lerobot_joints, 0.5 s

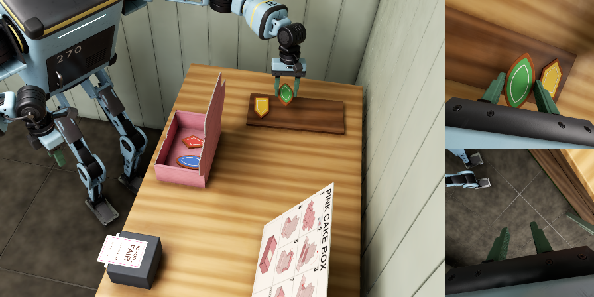R joints 127 67 -96 126 95 -90 -31, 405 -298 162, 0 0 -100, 100 0 0, 40. L joints 104 48 -76 55 90 -78 -42, 648 437 83, 17 -18 -97, -73 -68 0, 53. Torso joints 409. Base. Camera 1289 -510 1118, -46 45 -77, 71 71 -1
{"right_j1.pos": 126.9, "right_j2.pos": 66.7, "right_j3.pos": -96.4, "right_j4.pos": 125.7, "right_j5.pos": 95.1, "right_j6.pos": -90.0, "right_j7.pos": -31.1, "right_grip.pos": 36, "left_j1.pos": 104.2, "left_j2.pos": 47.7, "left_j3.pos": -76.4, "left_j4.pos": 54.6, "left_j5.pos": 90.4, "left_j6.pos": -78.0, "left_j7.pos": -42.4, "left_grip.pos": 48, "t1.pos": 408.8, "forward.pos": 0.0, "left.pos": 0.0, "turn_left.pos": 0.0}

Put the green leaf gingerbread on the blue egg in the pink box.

{"right_j1.pos": 127.2, "right_j2.pos": 66.8, "right_j3.pos": -96.2, "right_j4.pos": 125.8, "right_j5.pos": 95.3, "right_j6.pos": -90.2, "right_j7.pos": -31.1, "right_grip.pos": 36, "left_j1.pos": 106.4, "left_j2.pos": 57.8, "left_j3.pos": -77.6, "left_j4.pos": 80.7, "left_j5.pos": 84.8, "left_j6.pos": -82.3, "left_j7.pos": 6.6, "left_grip.pos": 44, "t1.pos": 407.1, "forward.pos": 0.1, "left.pos": 0.0, "turn_left.pos": 0.0}
